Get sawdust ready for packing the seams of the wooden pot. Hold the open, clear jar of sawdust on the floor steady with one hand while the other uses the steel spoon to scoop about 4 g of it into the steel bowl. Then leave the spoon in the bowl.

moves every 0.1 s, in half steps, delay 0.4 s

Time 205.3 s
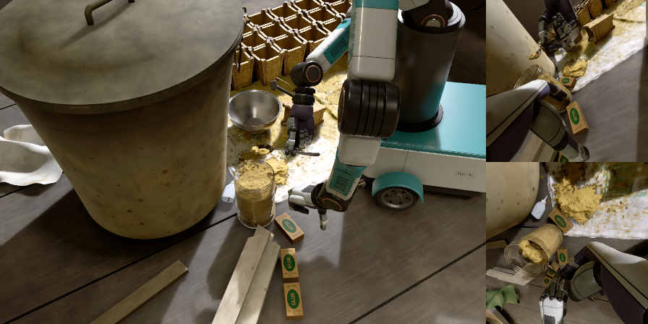C546 R520751494480513403504599512000t516541621i524553621m507555622r492529564l483531556e586691589 L531774460500600500561500421093t515510622i524397619m507395622r491469578l482468570e547648418

R481490481486506467500e446496498
R484494495486508467500e456496505
R484494501486510469500e463496509
R484494503486510469500e467496508
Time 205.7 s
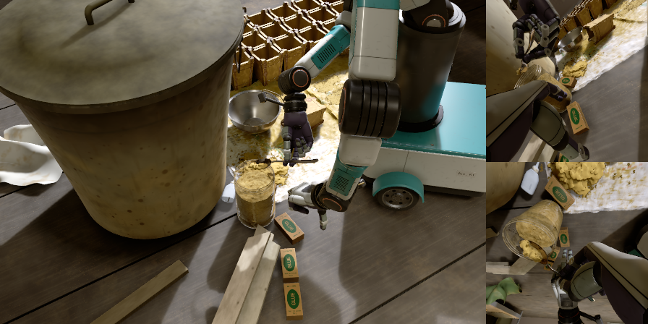C546 R517745479481510402528596504000t516541621i524553621m507555622r492529564l483531556e575690578 L531774459500600500561500421093t515510622i524397619m507395622r491469578l482468570e548648418

R484496503486508469500e468494506 L502498498
R484496503486508469500e470494502
R484494503486510469500e474494502
R484494503486510469500e476494500
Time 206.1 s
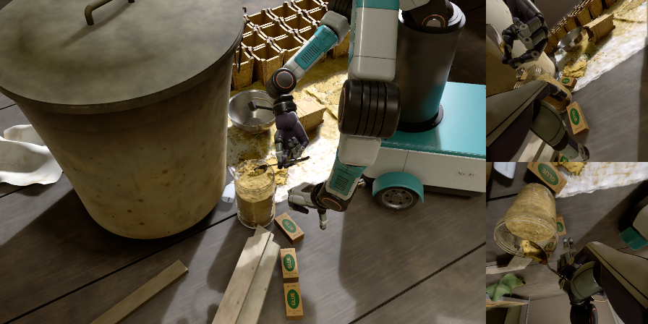C546 R514743476478505403549587494000t516541621i524553621m507555622r492529564l483531556e565689579 L531774460500600500561500421093t515510622i524397619m507395622r491469578l482468570e547649418

R484496503486510469500e476492498
R484496503486510469500e476492496
R484494503486510469500e478492496
R484494503486510469500e479494493
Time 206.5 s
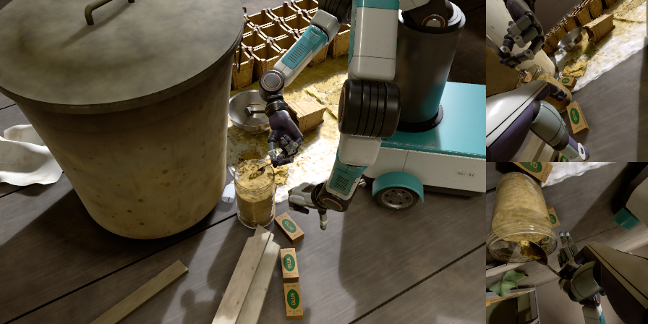C546 R510742477471501404567572481000t516541621i524553621m507555622r492529564l483531556e559688580 L531774459500600500561500421093t515510622i524397619m507395622r491469578l482468570e547648418

R484494503486510469500t501510496i498495498m499496498e481492491 L500500500
R486494503486510471500e481492489
R488494501488508475500e481492491
R492498501493506482500e485494493
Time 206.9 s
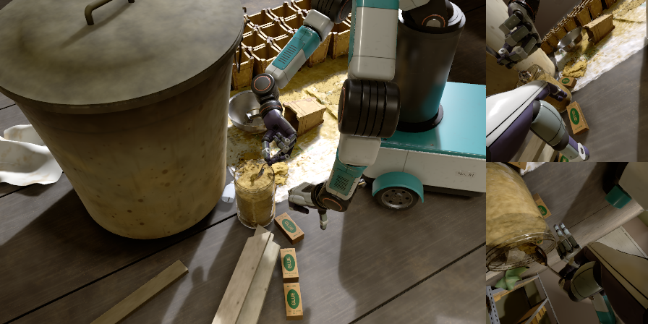C546 R506741478463498407581548466000t516541621i524553621m507555622r492529564l483531556e554687579 L531774460500600500561500421093t515510622i524397619m507395622r491469578l482468570e547648418

R494496502495502490500e490496499
R500492502500498502500
R508488501503492512500e496502524
R514480505505488520500e489500539
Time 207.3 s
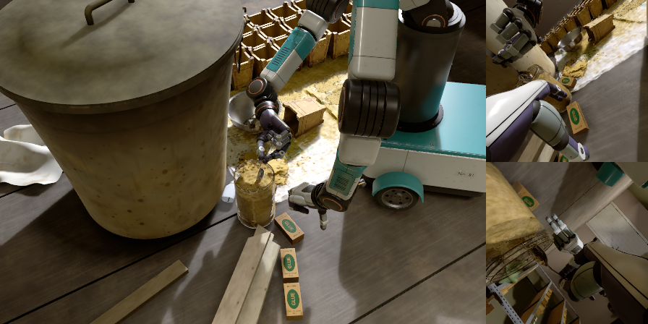C546 R502740479456498410587525457000t515541621i523553621m506555622r492529564l483531556e550685577 L531774460500600500561500421093t515510622i524397619m507395622r491469578l482468570e547648418

R517476507508484526500e489498545
R520472505508482529500e489496543
R521474507508482529500
R523480516512482529500
